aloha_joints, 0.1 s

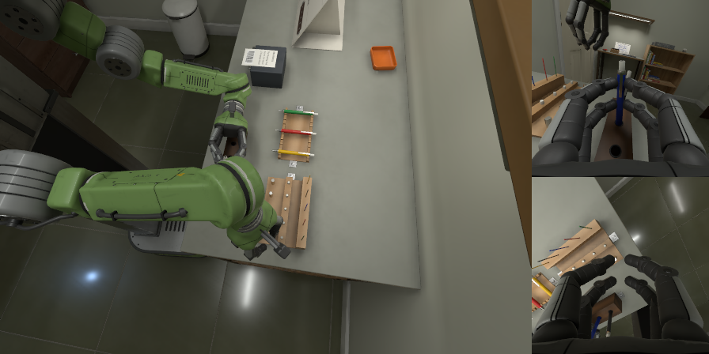R joints 0 -23 94 32 136 118 -92, 519 -218 162, 11 -8 -99, -62 -79 0, 12, tips 18 -15 146, 18 14 147, -18 14 147, -18 -14 147. L joints 6 -16 43 42 127 -118 28, 411 -21 116, -1 -100 -1, -99 1 17, 6, tips 19 11 146, 18 -10 146, -18 -11 146, -18 11 146. Torso joints 772. Base. Camera 561 -295 716, -7 37 -93, 100 6 -5
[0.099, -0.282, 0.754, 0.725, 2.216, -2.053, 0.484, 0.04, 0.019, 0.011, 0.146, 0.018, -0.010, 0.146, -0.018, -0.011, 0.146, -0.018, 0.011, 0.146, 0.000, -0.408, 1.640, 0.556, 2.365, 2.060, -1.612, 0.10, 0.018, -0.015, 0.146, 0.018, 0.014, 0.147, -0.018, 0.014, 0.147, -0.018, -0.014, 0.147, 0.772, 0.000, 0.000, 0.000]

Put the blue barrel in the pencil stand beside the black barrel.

[0.099, -0.287, 0.751, 0.737, 2.206, -2.049, 0.450, 0.00, 0.019, 0.002, 0.141, 0.018, 0.004, 0.139, -0.018, 0.005, 0.138, -0.018, -0.004, 0.139, 0.000, -0.408, 1.640, 0.555, 2.365, 2.061, -1.612, 0.10, 0.018, -0.014, 0.146, 0.018, 0.014, 0.147, -0.018, 0.014, 0.147, -0.018, -0.014, 0.147, 0.772, 0.000, 0.000, 0.000]
